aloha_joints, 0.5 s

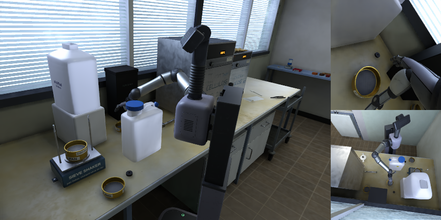R joints 115 51 44 97 -118 -43 73, 585 -237 124, 2 -1 -100, 98 -18 2, 81, tips 13 -29 91, 18 107 92, 3 109 92, -11 109 90. Torso joints 739. Base. Camera -139 886 769, 32 -85 -41, -93 -37 5
[2.008, 0.883, 0.766, 1.688, -2.058, -0.747, 1.279, 1.00, 0.013, -0.029, 0.091, 0.018, 0.107, 0.092, 0.003, 0.109, 0.092, -0.011, 0.109, 0.090, 0.739, 0.000, 0.000, 0.000]

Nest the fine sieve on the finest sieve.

[1.854, 0.810, 0.753, 1.560, -2.173, -0.650, 1.405, 1.00, 0.012, -0.029, 0.091, 0.018, 0.107, 0.091, 0.003, 0.109, 0.092, -0.011, 0.109, 0.090, 0.739, 0.000, 0.000, 0.000]
